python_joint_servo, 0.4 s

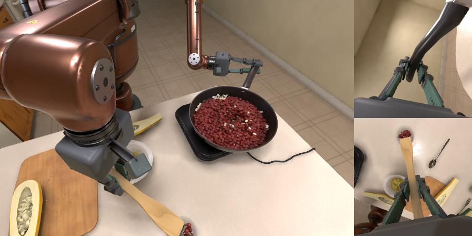R joints 104 24 105 73 74 94 102, 582 -603 1167, -5 -2 -100, 3 -100 2, 18. L joints 106 15 -130 81 -158 82 -129, 790 86 1071, 98 20 1, 1 2 -100, 25. Torso joints 463. Camera 760 -699 1548, -27 60 -75, 92 40 -1
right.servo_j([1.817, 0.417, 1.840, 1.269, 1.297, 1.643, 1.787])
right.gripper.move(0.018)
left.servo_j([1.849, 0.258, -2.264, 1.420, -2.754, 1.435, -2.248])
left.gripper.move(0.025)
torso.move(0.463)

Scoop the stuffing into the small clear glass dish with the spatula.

right.servo_j([1.843, 0.409, 1.820, 1.298, 1.283, 1.657, 1.790])
right.gripper.move(0.000)
left.servo_j([1.852, 0.265, -2.260, 1.427, -2.751, 1.428, -2.242])
left.gripper.move(0.066)
